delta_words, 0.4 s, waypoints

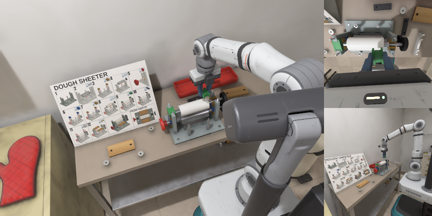R 98 734 711, -1 100 0, 93 1 37, 26. Base. Camera 1697, -8 75 65, 99 10 0

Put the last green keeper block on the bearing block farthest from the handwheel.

R right 50 down 38 away 24 cw 5 tipright 1 close 26 B500500500
